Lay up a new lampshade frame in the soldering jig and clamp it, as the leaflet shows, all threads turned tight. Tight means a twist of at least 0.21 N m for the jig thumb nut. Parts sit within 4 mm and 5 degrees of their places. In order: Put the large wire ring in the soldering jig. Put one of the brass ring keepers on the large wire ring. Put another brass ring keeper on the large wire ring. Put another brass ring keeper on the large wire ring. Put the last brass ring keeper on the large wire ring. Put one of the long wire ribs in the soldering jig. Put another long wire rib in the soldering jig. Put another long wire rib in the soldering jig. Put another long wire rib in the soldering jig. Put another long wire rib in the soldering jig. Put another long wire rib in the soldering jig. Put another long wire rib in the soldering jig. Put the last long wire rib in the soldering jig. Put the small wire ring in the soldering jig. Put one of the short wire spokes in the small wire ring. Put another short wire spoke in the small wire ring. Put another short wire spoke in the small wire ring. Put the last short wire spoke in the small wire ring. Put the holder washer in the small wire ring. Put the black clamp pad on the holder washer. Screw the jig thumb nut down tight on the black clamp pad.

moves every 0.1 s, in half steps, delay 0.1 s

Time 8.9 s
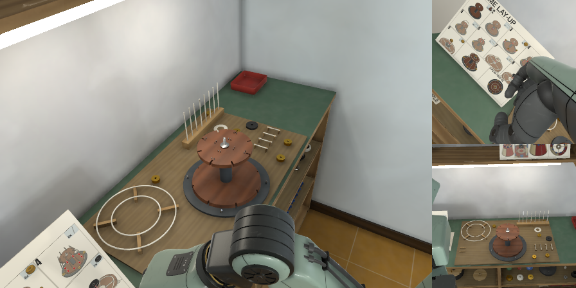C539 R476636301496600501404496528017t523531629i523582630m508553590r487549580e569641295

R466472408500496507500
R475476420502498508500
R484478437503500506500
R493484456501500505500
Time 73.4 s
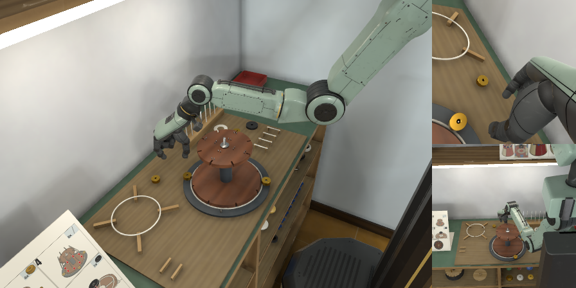C539 R453675447505600508400505508032t520520649i519592650m508552590r486549579e566619433

R434518442520518505500
R448522455517514504500
R471530474512508505500
R492534492
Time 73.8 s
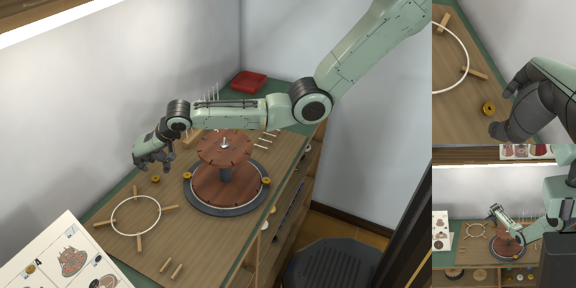C539 R442680437505598520402501518032t520520649i519592650m508552590r486549579e555612426

R502524501500500502500
hold
R502502501
hold
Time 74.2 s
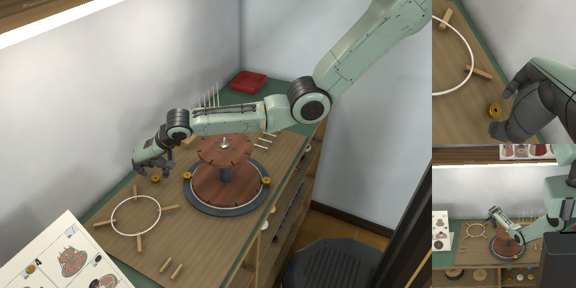C539 R442683438504598520402500518032t520520649i519592650m508552590r486549579e555612426

hold
hold
R500510502t500504500i500496500
R498522500t500507500i501492500
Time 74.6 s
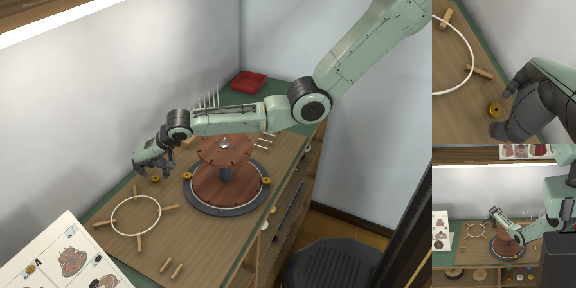C539 R442684438504598520402500518032t520521649i519591650m508552590r486549579e555612426

R498526500t500510500i501489500
R498522500t500511500i501488500
R500512500t500509500i500494500
Rt499503500i500496500
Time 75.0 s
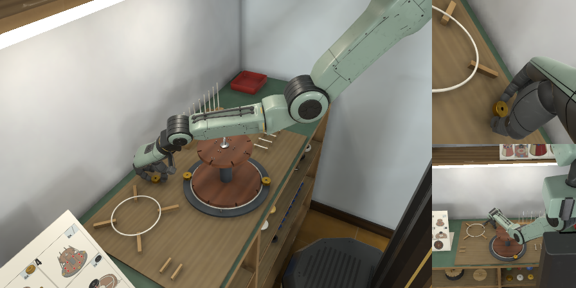C539 R441688438504598520402500518014t520533649i520580651m508552590r486549579e553611426

R504504501500500500500t500500499i501496499
Rt500504499i501491498m500500498r500500499
R502504500t501508498i502487497m500499496r500500496
Rt501510498i502487497
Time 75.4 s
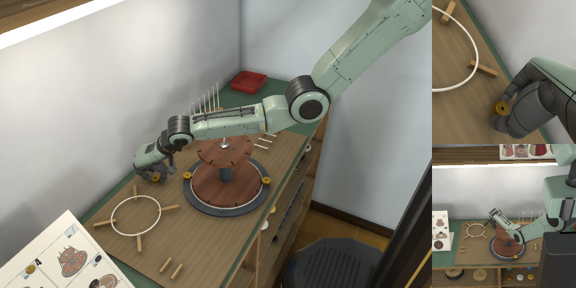C539 R441688438503598520402499518012t519534648i521577650m508552588r486549578e554611426

Rt501510498m500500496r500500496
Rm500500496r500500497
R502500500m500500496r500500497
R502486500t501509498i501490498m500500496r500501497
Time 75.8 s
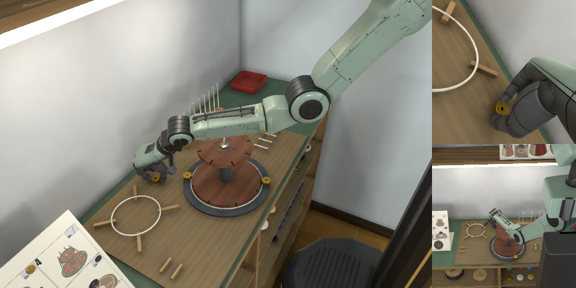C539 R442688438503598520402500518011t519534648i521576650m508552583r486549573e554611426

R503470497t501507498i501493498m500500496r500501497
R519462487t500503499i500496499m500500496r500501497
R541466473i500497499m500501498
R559474454501500498500m500501501r500500501
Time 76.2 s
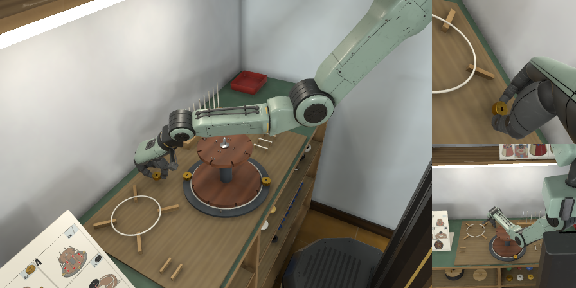C539 R446681435503598520402500518012t519533648i521576650m508552578r486550570e560616425

R570484441t501506499i501496499
R574490432501500498500t501507499i501494499m500501501r500501501
R573490430503500497500t501509498i501492498m500501498r500501498
R571490431t501509498i501491498
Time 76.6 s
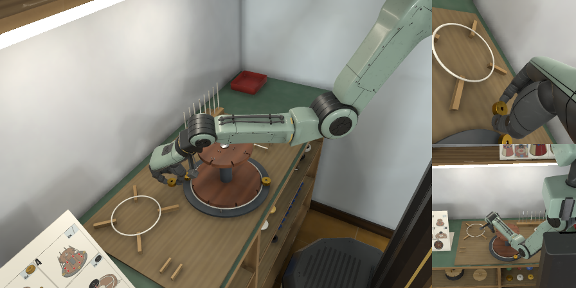C539 R462678421504598522402500518012t520534648i521577650m508553579r486551571e575623420

R571492431t501508498m500501497r500501497
R576494434t501507499i501492498
R582494439t501506499i501493498
R586492450t501505499i501494498
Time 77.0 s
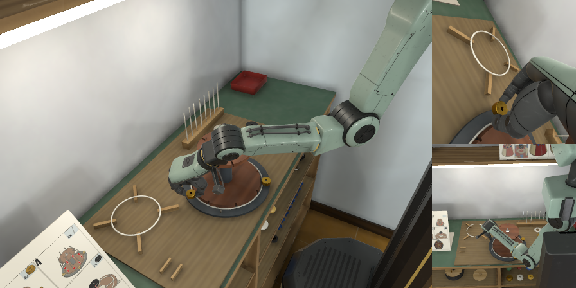C539 R478676407504597522402500518013t520533649i521576650m508554576r486552568e588627418

R587494460498500500500i501495499m500499501r500500501
R575502477t500505499
R557512490498500499500t500507499r500499501
R532524496t500506499
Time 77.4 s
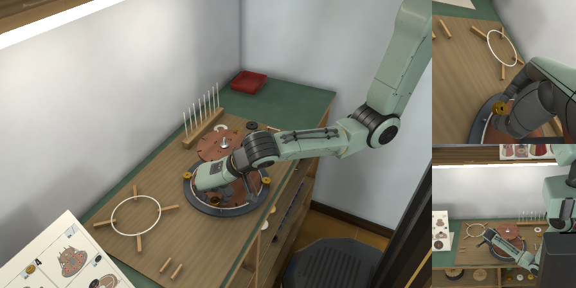C539 R494677401503598521402499518012t520533649i521577650m508553577r486551569e602630421

R510532498498500499500t500505499m500500501
R500522500t501503499i500495499r500500501
Rt501502499i500496499m500500503r500500502
Ri500497499m500500503r500499503
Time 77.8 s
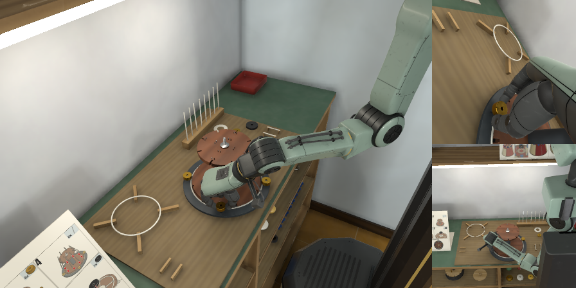C539 R495681401504598520402500518013t520533649i521576650m509553578r486551570e603630422

Rm500500504r500499503
R500500500t500506499i500495499
R500508500t500509498i501492498m500500499r500500499
R500514500500500502500t501510498i502490498m500500497r500501497
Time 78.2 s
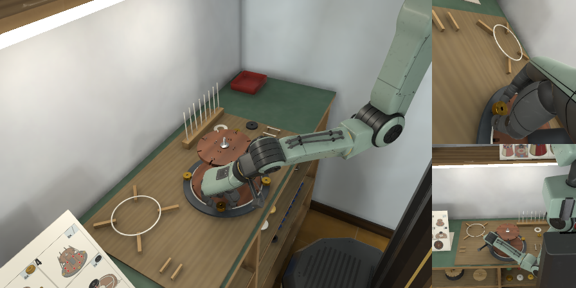C539 R496682401504598520402500518012t520533648i521577650m509553582r486550572e603630422

R500518502t501509498
R500518500i501491498m500500497r500501497
R500510500t501507499i501492498m500501497r500501498
Rt501506499i501493498
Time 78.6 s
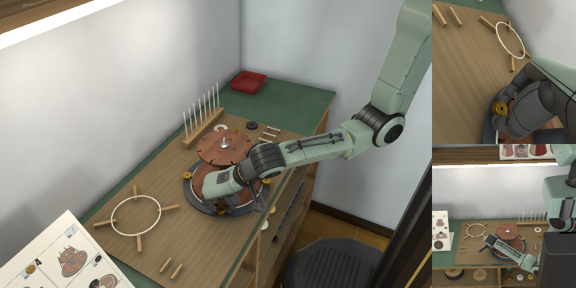C539 R495685401503598520402499518012t520534648i521576650m509553577r486551568e603631422

Rt501505499i501494498m499500500
Rt500504499i500496499m500499502r500499502
Rt500503499i500497499
Rt500501500i500499500m500501500r500500501
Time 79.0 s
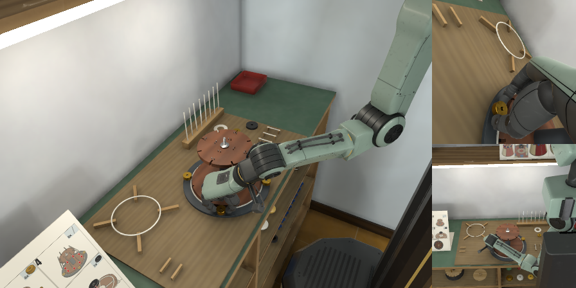C539 R495685401503598520402499518013t520533648i521576650m508553578r486551569e604631422

Rt501500500i501500500m500501499r500501499
Rt500499500r500501498
Ri500501500m500500499
Rt500499500
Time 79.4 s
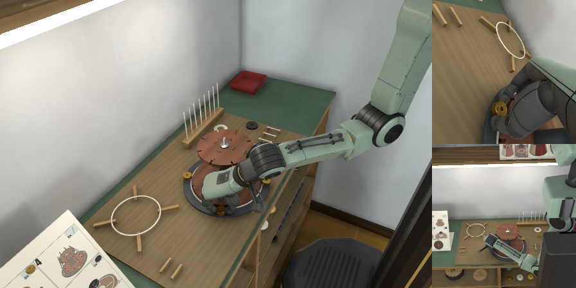C539 R495685401503598520402499518015t520531649i521578651m508554577r486552568e604631422

Rt500497500i499503500
Rt500494500i499508500m500500502r500499503
Rm500499507r500499506
Rt500497500i499505499m500500507r500499506
Rm500500507r500499507
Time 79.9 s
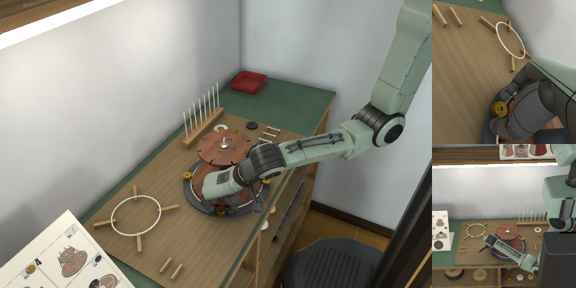C539 R495685401503598520402499518024t520526649i520586650m508553582r486550573e604631422

Rm499500506r500499505
Rm499500503r500498505
Rt500501500m500500502
R500498500m500500502
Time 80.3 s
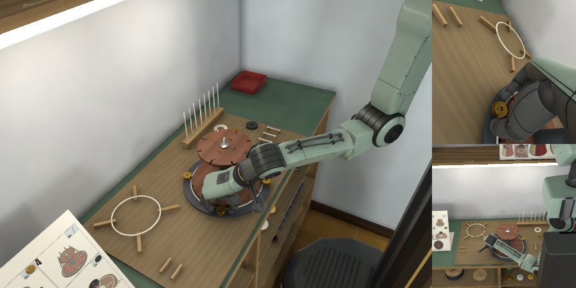C539 R495685401503598520402499518024t520526649i520586650m508553587r486548579e604631422

R500488500
R500474500
R500466500m500500501
R500462500502496500500
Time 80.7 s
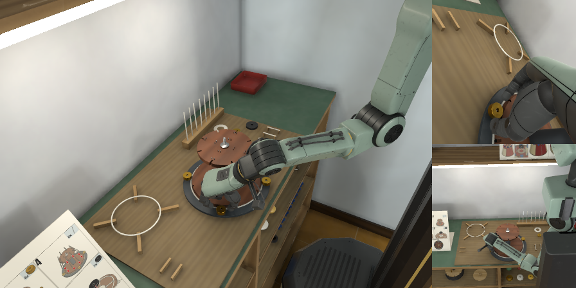C539 R495680401503598520402499518023t520527649i520586650m508553589r486548579e603630422

R500464500506494499500
R502472500506492499500
R502484500
hold
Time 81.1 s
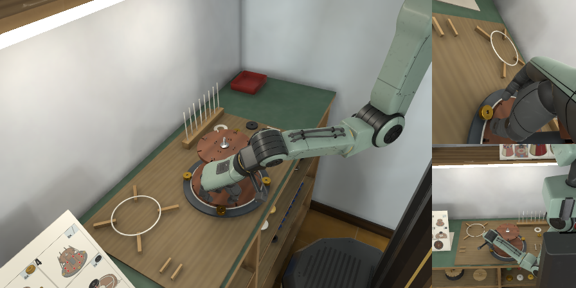C539 R496674401502597524401499513023t520527649i520586650m508553589r486548579e603630422

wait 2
Rt500499501i500501501
Rt499490502i499511502
Rt499477502i499525502
Rt500471500i500529499
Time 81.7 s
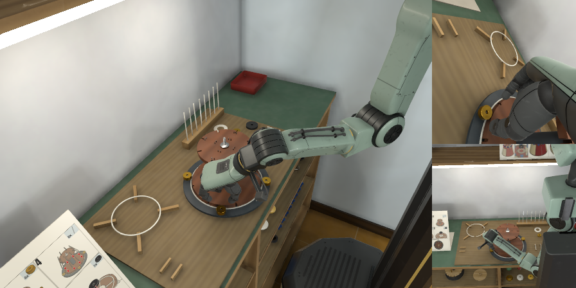C539 R496674401502597524401499513039t519517651i519598652m508553589r486548579e603630422

Rt501471497i501526496
Rt501480496i501516496
Ri500508498
Rt500496499
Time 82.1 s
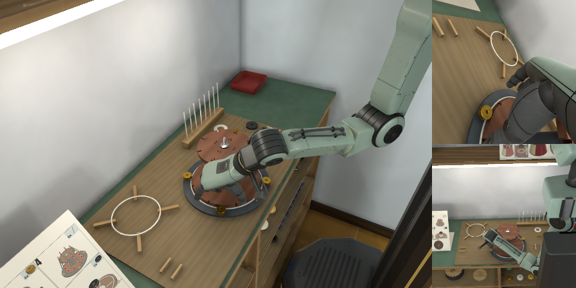C539 R496674401502597524401499513081t520488647i520625648m508553589r486548579e603630422

hold
hold
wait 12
R504478493512496497500t500508501i500491501
R509458485523492494500t500512501i500488501
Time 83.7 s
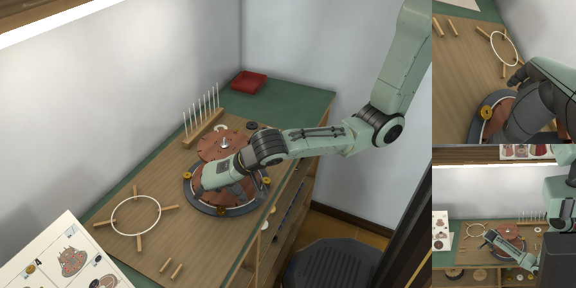C539 R496674401503597525401499513082t520487647i519625648m508553589r486548579e602630421

R509444487530486495500t500514501i500486501
R509440496532484494500t500512500i500489500
R509440510532482494500t500511500i500489500
R506442523532480494500t500509499i500489496
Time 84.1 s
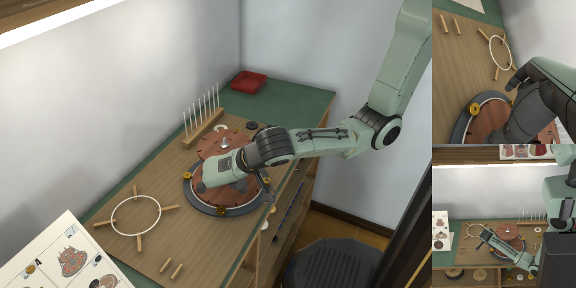C539 R498661400502589546400501502057t520504649i520607650m508553589r486548579e600630418

R505444536530476497500t500510493i500489490
R503446545529474499500t501512485i502490485
R503448555527474501500t501510483i502491485
R502452565525474502500t501506488i502491491
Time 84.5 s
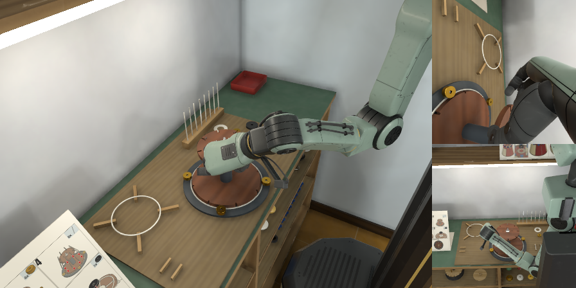C539 R498648409493577564401504484035t521519639i521592637m508553589r486548579e603630420

R500456574523472502500t501505493i501491496
R500458582522470505500t501507497i501491499
R499460589518468506500t501510498i501490499
R498464591518468506500i501495500
